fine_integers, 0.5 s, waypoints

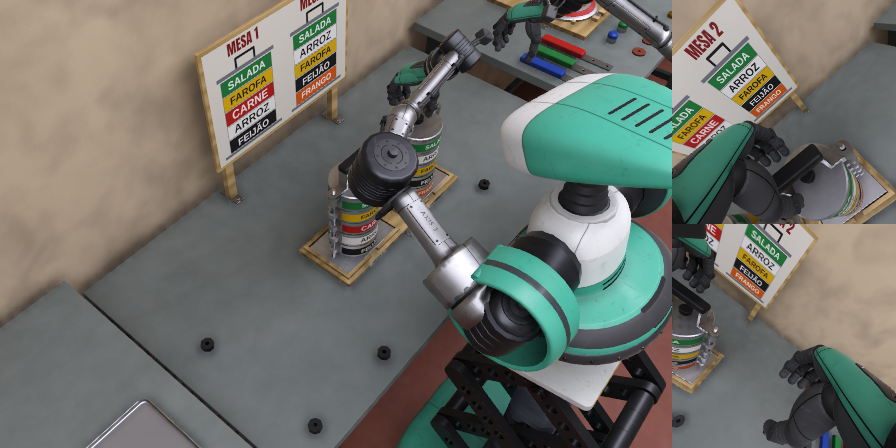R 395 -411 330, 0 0 -100, 100 0 0, 56, tips 15 11 125, 21 82 125, 4 82 125, -12 83 122, -27 84 109. L 489 -185 273, -3 -2 -100, -99 12 3, 50, tips 15 -14 124, 21 -79 125, 4 -79 126, -13 -79 122, -27 -81 110. Base. Camera -93 790 1201, 41 -50 -76, -77 -64 0
39522,-41127,33013,22249,22176,-30,5598,1491,1130,12456,2124,8230,12519,381,8226,12524,-1240,8277,12182,-2718,8444,10887,48935,-18479,27251,20648,-23226,-65,4996,1522,-1393,12450,2115,-7903,12540,431,-7875,12555,-1263,-7945,12171,-2718,-8133,10951,0,0,0

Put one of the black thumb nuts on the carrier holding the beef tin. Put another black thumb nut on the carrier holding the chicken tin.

39574,-41148,32963,22265,22175,-53,5630,1499,1141,12458,2118,8212,12495,385,8199,12520,-1232,8194,12161,-2748,8419,10928,48948,-18428,30541,20650,-23223,-194,4992,1538,-1403,12433,2113,-7975,12534,436,-7840,12510,-1286,-7986,12164,-2713,-8152,10949,17,-47,-2
